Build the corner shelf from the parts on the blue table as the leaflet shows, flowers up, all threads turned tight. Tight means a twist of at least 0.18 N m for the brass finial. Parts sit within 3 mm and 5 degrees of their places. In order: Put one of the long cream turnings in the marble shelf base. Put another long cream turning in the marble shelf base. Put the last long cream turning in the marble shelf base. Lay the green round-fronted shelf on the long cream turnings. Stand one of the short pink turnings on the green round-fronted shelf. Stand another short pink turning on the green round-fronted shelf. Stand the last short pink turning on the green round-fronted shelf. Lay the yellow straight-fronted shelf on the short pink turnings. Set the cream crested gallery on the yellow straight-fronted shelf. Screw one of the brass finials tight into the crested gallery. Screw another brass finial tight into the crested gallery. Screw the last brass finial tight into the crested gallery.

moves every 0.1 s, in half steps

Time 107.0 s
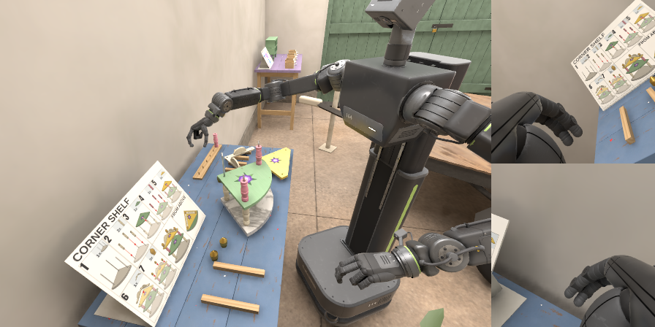C534 R445622472493586450401499512042t513512605i520567606m506567605r492533555l482533550e532590538 L555639331450586497586550505036t513485604i520437605m505437605r491466556l482467550e667586336

R506540632500538500500
R510540631498538501500
R512542632498538501500
R512542632500536500500
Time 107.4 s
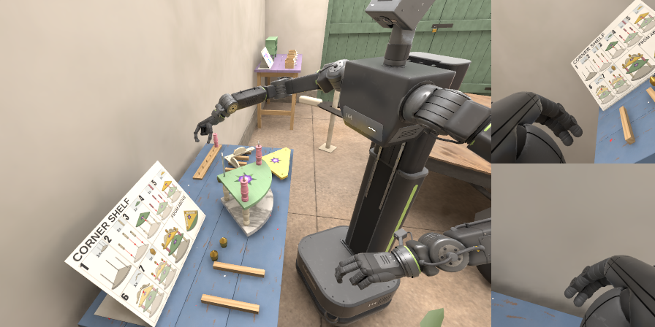C534 R446629495482586452406499534042t513512605i520567606m506567605r492533555l482533550e541590548 L555639331450586497586550505036t513485604i520437605m505437605r491466556l482467550e667586336

R512542632500536500500
R512540630500536500500
R512542630498538501500
R512542630498538501500e530486529
